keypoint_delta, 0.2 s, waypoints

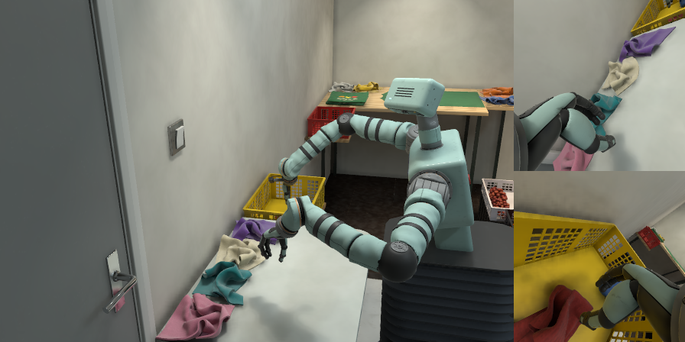R 100 891 1952, 0 100 -6, 5 6 100, 48, tips 13 9 104, 18 70 105, 4 70 105. L 26 747 1244, 0 100 1, 80 0 -60, 29, tips 13 -18 104, 18 -60 105, 3 -60 105. Base. Camera 997, -1 36 93, 100 3 0

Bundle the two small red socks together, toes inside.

R500525507497500498501499506t500500500i500500500m500501500 L500500500504500498496500503t500501500i500500500m500500500
